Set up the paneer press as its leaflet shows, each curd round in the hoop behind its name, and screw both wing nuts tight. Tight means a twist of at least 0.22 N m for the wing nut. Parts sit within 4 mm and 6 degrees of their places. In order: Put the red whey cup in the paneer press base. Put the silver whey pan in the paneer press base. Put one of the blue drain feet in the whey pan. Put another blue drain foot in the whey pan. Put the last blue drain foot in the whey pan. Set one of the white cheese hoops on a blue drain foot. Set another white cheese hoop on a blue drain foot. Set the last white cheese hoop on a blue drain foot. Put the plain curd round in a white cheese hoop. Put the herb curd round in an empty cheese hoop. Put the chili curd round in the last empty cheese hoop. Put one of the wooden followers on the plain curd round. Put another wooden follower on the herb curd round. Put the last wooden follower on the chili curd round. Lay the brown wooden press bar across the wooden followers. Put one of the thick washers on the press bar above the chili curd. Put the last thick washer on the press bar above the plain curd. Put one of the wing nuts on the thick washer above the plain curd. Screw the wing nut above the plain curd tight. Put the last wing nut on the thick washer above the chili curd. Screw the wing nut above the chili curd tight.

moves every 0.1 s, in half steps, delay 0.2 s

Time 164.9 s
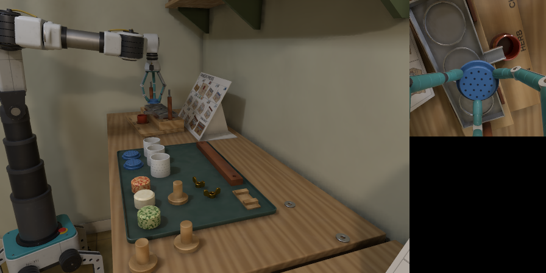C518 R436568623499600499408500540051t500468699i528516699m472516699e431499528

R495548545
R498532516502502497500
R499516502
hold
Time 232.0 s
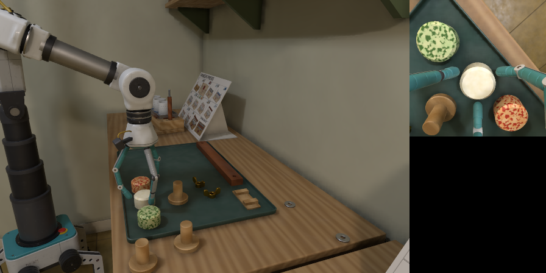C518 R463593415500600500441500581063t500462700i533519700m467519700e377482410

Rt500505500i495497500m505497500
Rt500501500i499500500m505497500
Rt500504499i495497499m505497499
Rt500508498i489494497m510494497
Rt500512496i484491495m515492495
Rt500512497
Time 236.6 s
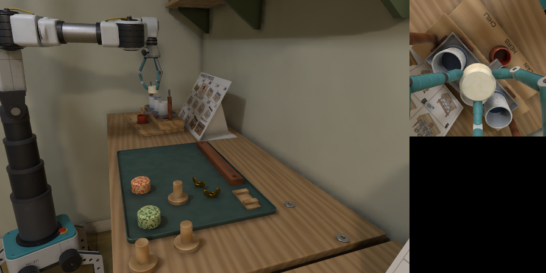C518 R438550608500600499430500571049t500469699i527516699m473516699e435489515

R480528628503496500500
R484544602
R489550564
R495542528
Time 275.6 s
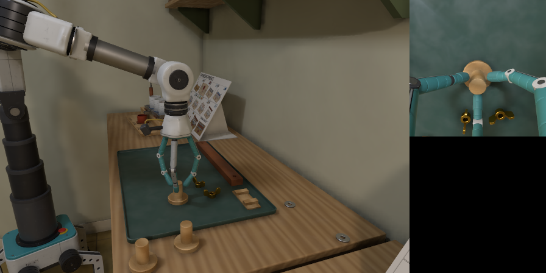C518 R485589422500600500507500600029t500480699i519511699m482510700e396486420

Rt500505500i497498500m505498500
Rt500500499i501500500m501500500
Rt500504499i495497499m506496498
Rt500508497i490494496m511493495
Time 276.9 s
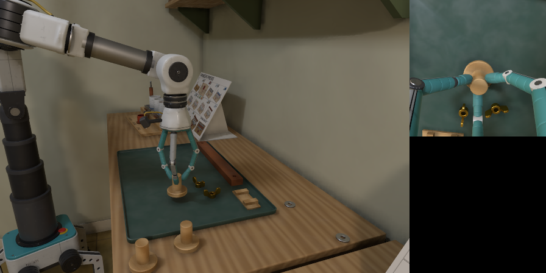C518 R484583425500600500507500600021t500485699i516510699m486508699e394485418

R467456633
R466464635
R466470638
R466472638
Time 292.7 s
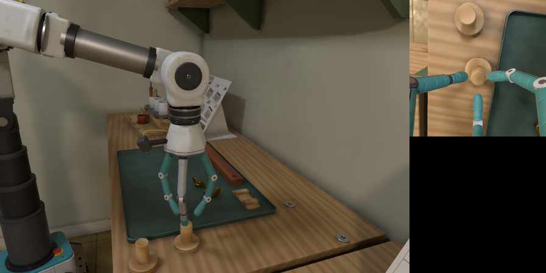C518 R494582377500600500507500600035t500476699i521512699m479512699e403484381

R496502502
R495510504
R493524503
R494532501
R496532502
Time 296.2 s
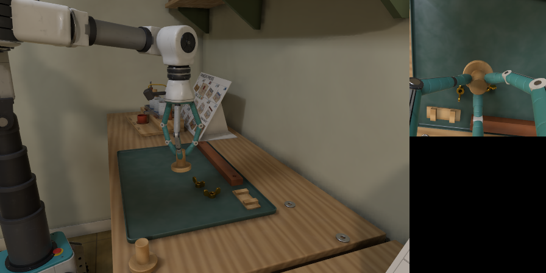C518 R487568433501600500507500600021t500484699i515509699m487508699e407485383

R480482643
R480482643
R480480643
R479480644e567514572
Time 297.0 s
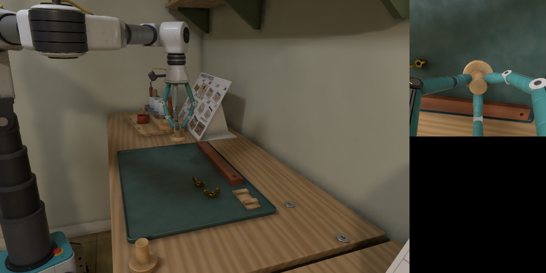C518 R480563481500600500507500600021t500484699i515509699m487508699e427490403

R484506592
R490508556
R493504527
R496500509
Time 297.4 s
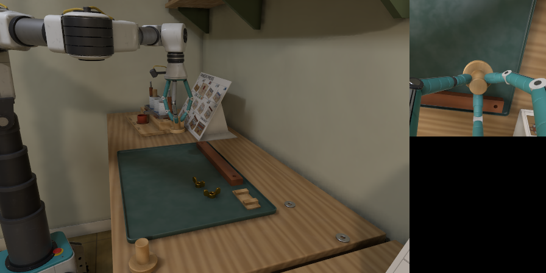C518 R478563500500600500507500600021t500484699i515509699m487508699e436492417

hold
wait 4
R497498498
hold
hold
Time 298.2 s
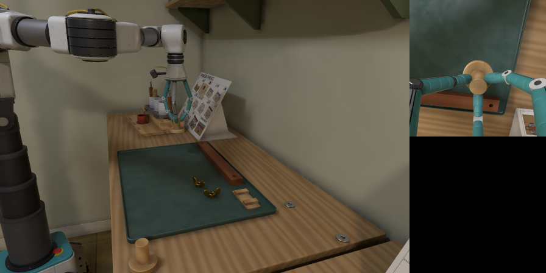C518 R478564502500600500507500600021t500484699i515509699m487508699e438493419

Ri488491495m511492496
hold
hold
B500502505
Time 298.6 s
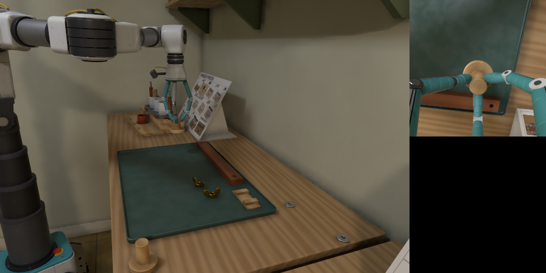C518 R478564502500600500507500600021t500483699i516509699m486508699e437493419

B501507519
B501514536
B501519548
B501520550
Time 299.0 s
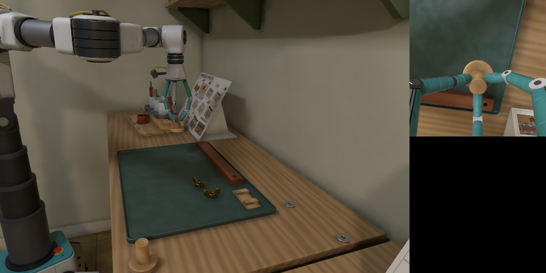C518 R477564509500600501503499600021t500483699i515509699m486508699e439493423

B501516541
B501509524
hold
hold
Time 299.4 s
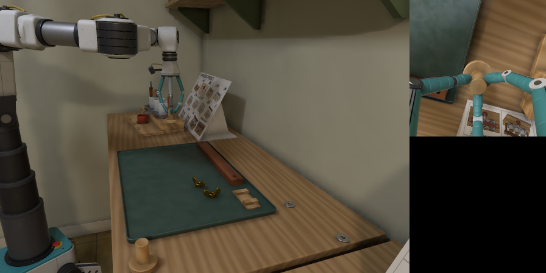C518 R468564538501600500490500599021t500483699i515509699m486508699e443493447

hold
hold
hold
hold
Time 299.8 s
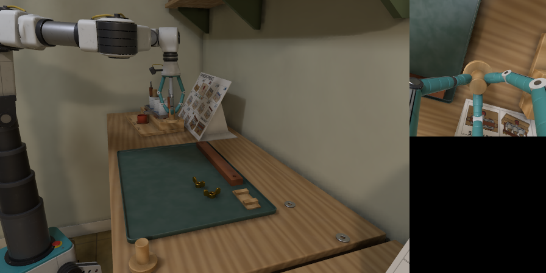C518 R470565536500600500490500599021t500483699i515509699m486508699e443493448

hold
hold
hold
hold
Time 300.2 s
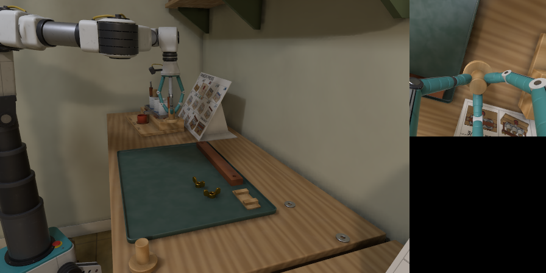C518 R469564537500600500490500599021t500483699i515509699m486508699e444493449

R489494512
R477490525
R459484554
R444478576
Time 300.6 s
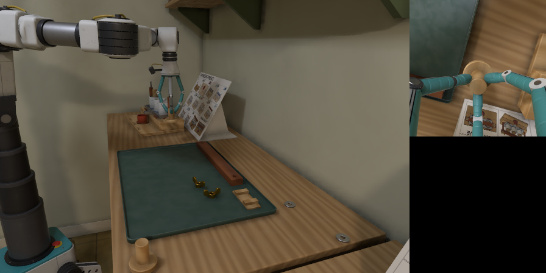C518 R468564538500600500490500599021t500483699i515509699m486508699e444493449

R430474595
R426472604
R425472609e513496595
R427470610
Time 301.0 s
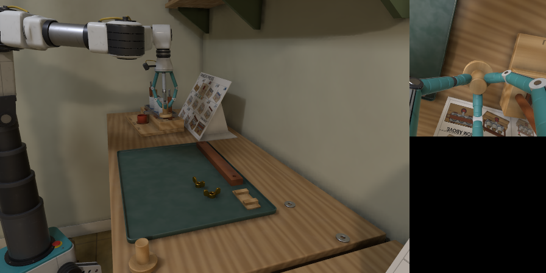C518 R459561551500600500490500599021t500483699i515509699m486508699e446493458

R431470611
R435470613
R441470618
R447470620
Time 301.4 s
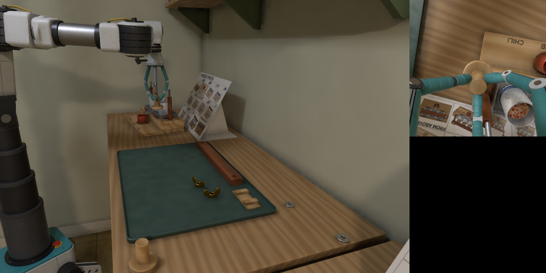C518 R448556569500600500490500599021t500483699i515509699m486508699e448493476

R457470624e481484621
R470470626
R491472626
R513476624
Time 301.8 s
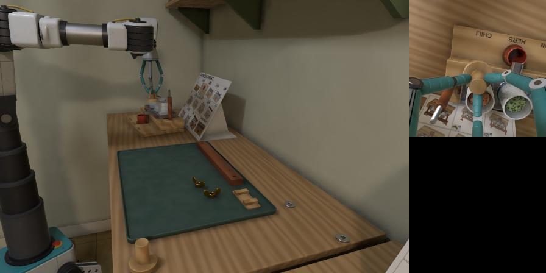C518 R440552590500600500490500599021t500483699i515509699m486508699e446491497

R527490615
R530506600
R523522568
R513530536
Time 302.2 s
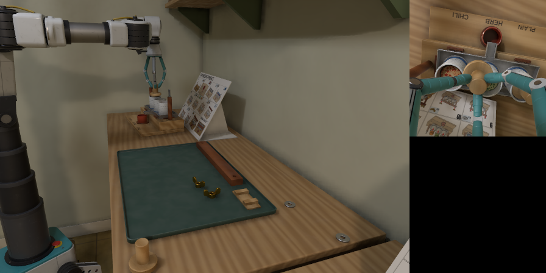C518 R442549611500600499490501599021t500483699i515509699m486508699e439488517

R505524511
hold
R498502499i488491495m512494496
R497498500501500498500
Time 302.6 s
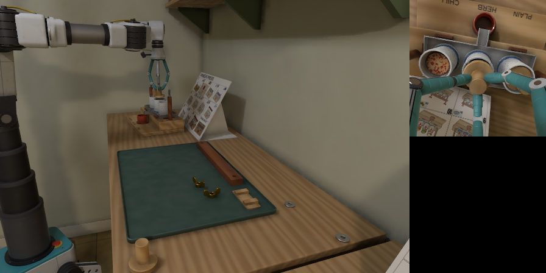C518 R444554617500600500490500599021t500483699i515509699m486508699e434490526

R497498500
hold
hold
R496498499497500500500
R496500499
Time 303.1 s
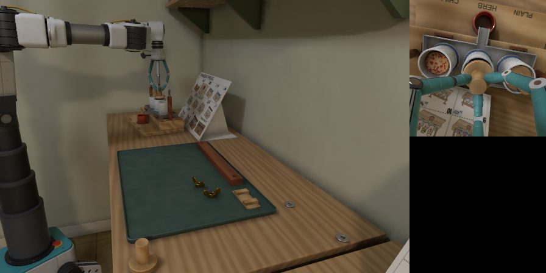C518 R444554618501600500490500599021t500483699i516508699m487508699e434491526

R497502500t500506498i492494497m506495498
R497506500
R496510499
R496514499
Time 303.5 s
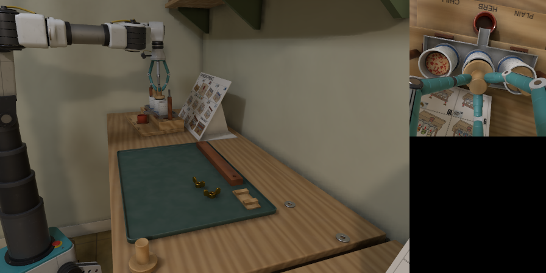C518 R444555617500600499490501599021t500483699i516509699m486508699e434491527

R496518499e500502500
R497518500e499502502
R497516500e498506499
R497512500
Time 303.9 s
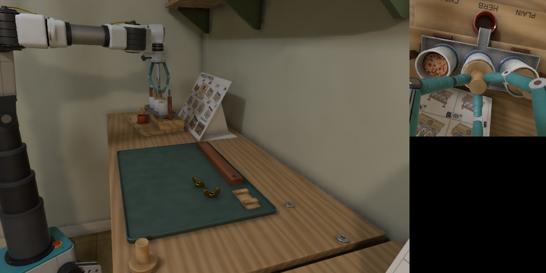C518 R444558617500600499490501599021t500483699i516508699m486508699e434492526

R496508499
R497504498t500504499i496497499m504498499
Rt500501500i500500501m500500501
Rt500499500i501500500m499500500
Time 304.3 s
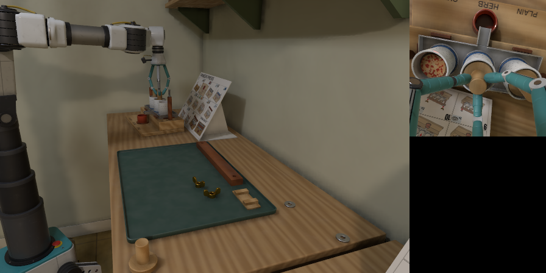C518 R444560618500600499490501599021t500483699i516509699m486508699e434492526

Rt500498500i501501500m498501500
Rt500497500i502501499m498501499
Rt500497500m498501500
R496498499t500497500i503501500m496502500
Rt500497500i502501500m496502500
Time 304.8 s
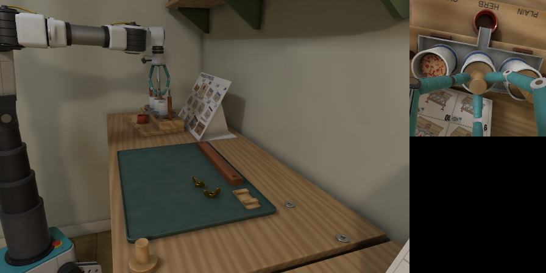C518 R444560617500600499490501599027t500480699i518510699m484509699e434493526

hold
Ri501501500m498501500
Ri501501501
hold
hold
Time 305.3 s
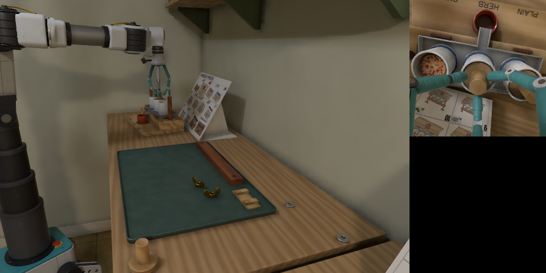C518 R444560617500600499490501599035t500476699i521512700m479512699e434493526

hold
R498482499
R497462493
R501438471
R503426441
R508432405500502500500
R509454379
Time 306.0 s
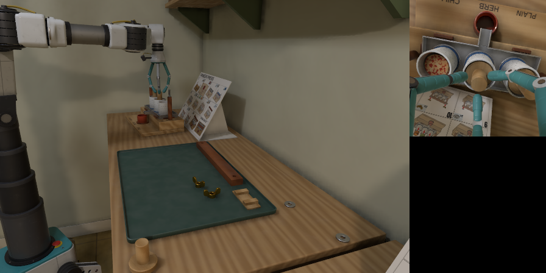C518 R444556616500600499490501599035t500476699i521512700m479512699e435491525

R510478365499504502500e547496371
R512492362
R511504360
R511510360499502502500
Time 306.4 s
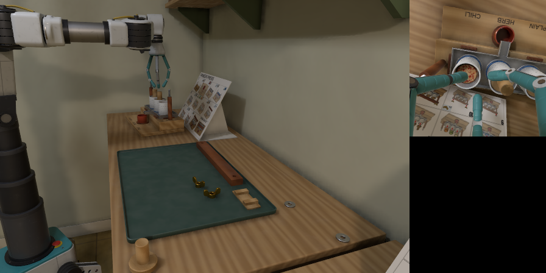C518 R447547598501600500491500600035t500476699i521512700m479512699e443488507

R509514362
R511514360499504502500
R509514362
R511514360e488500364
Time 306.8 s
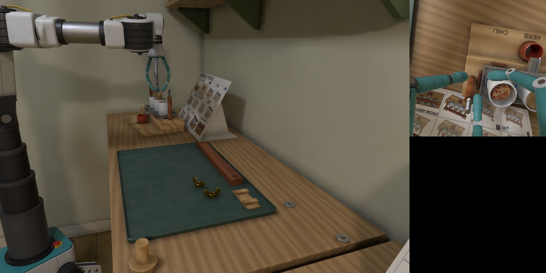C518 R449549575500600500492500600035t500476699i521512700m479512699e448490484

R511514360498502499500e480496366
R512514362498504499500
R511516360
R511516360
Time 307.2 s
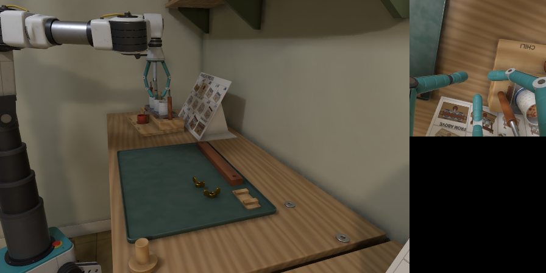C518 R452551551500600500494500600035t500476699i521512700m479512699e446490460

R511514360499502502500
R511514360499504502500
R512514362
R512514362
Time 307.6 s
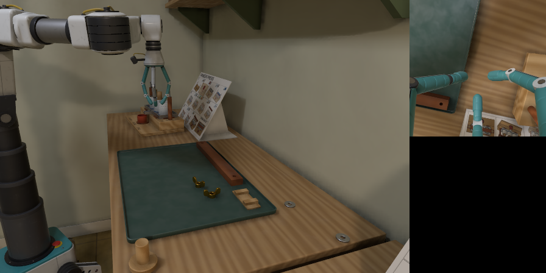C518 R454555527500600500495500600035t500476699i521512700m479512699e439489437

R511514360498502499500
R511512360498502499500e413482394
R511514360500504500500e409486404
R512514362
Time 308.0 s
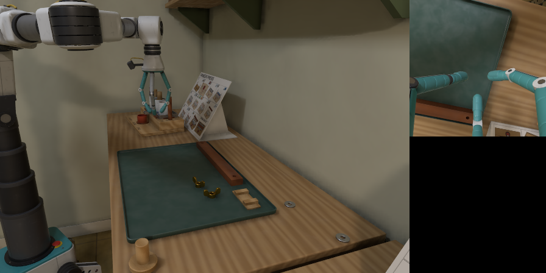C518 R457558504500600500497500600035t500476699i521512700m479512699e427486417

R512514362500504500500
R511514360
R511514360
R512514362498502499500e413488446
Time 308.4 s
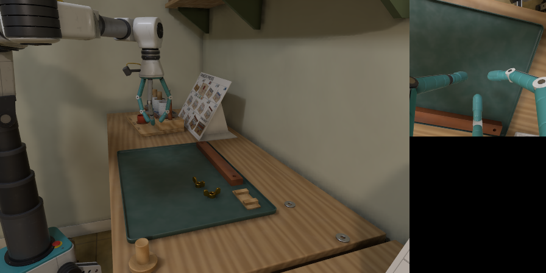C518 R460560480500600500499500600035t500476699i521512700m479512699e412484402

R512514362
R512514362500504500500
R511514360
R511514360498504499500
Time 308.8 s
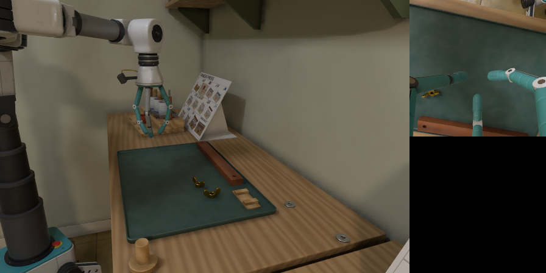C518 R462563457500600500500500600035t500476699i521512700m479512699e397481392

R511514360e448496480
R512514362498504499500e457500484
R514514363e465506487
R512516362
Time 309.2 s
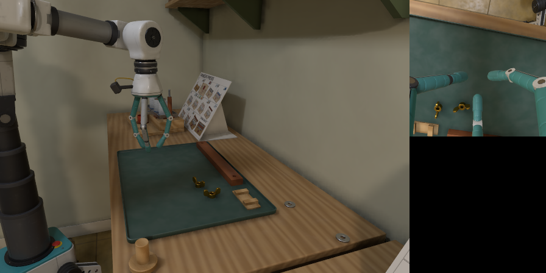C518 R465566433500600500502500600035t500476699i521512700m479512699e385478387

R511514363498502499500
R511514363
R513514364498504499500
R512516362e509514501
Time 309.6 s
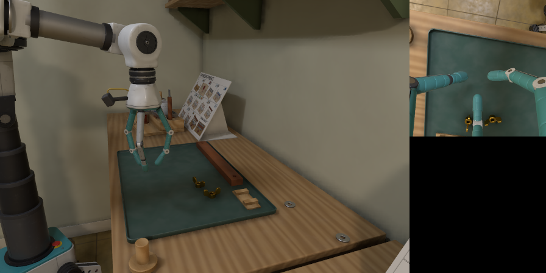C518 R468569409500600500503500600035t500476699i521512700m479512699e379479385

R513520364e522522503
R511522366500502500500e527524507
R511530370498504499500e537526509
R511536380
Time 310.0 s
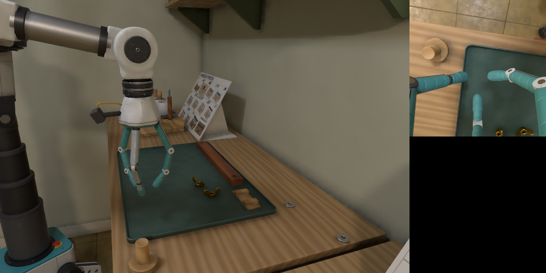C518 R470572386500600501505499600035t500476699i521512700m479512699e378480384

R508540413
R505538447
R501526478
hold
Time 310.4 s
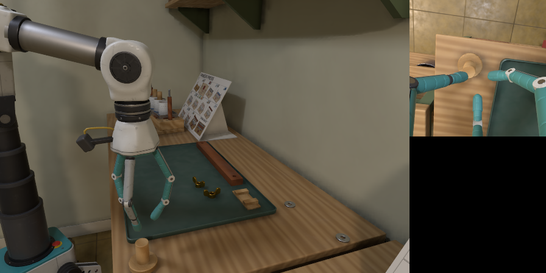C518 R472578365500600501507499600035t500476699i521512700m479512699e383484386

hold
hold
hold
hold
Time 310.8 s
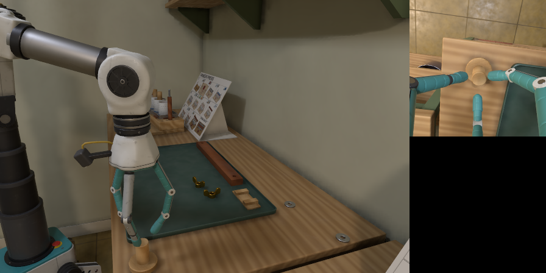C518 R473582362500600500507500600035t500476699i521512700m479512699e385485386

hold
R499498504
R500498507
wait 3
R497504505
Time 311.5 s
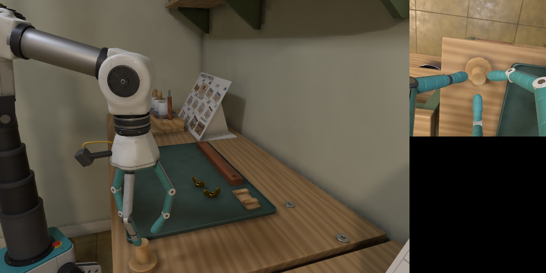C518 R473582362500600500507500600035t500476699i521512700m479512699e384485386

R497512505
R497522505
R497530505
R498530503
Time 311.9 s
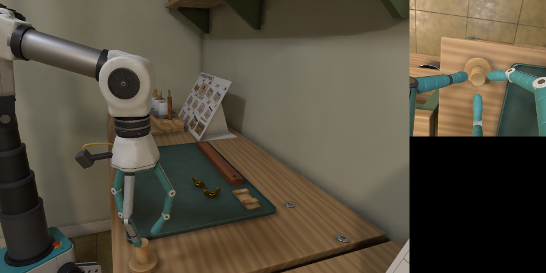C518 R473584363501600500507500600035t500476699i521512700m479512699e385485386

R498526503
R498518503
R498510503t500502501i497499500m502499501
R498506503t500504501i495498500m504498501
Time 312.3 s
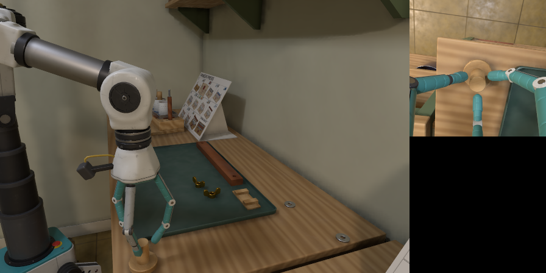C518 R473589363500600500507500600035t500476699i521512700m479512699e386487387

Rt500504500i495497500m504498500
R498500503t500506500i495497500m505497500
Rt500506500i495497500m505497500
R498498503i495497500m505497500
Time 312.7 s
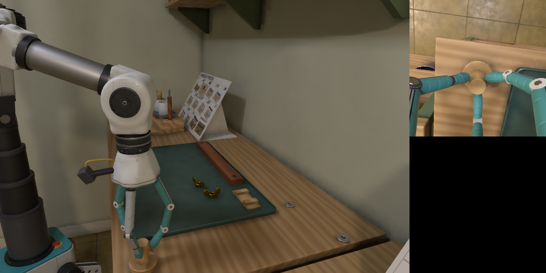C518 R473590363500600500507500600026t500480700i516510700m483510700e386487387

Rt500503498i496498498m504498498
Rt500507497i491495496m509495496
Rt500511496i486492494m514492494
Rt500512496i486491494m515491494
hold
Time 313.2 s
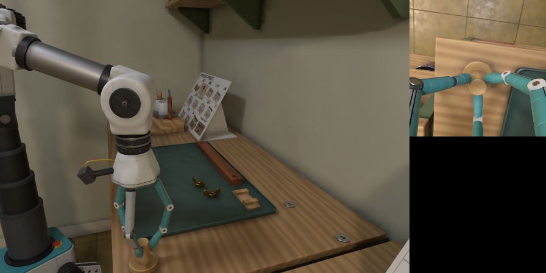C518 R473590363500600500507500600022t500483699i514509699m485509700e386487387

R497488505
R497472508
R495454528t500510497
R493438561
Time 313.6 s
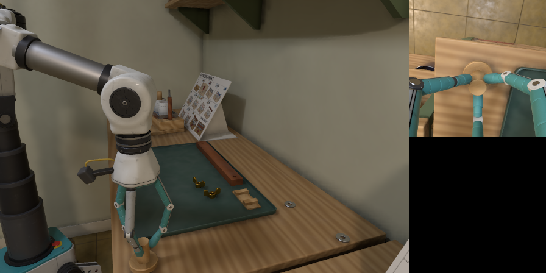C518 R473590363500600500507500600021t500484699i514508699m485509699e386487387

R492432597e480482493
R488436621
R489444634
R488454638
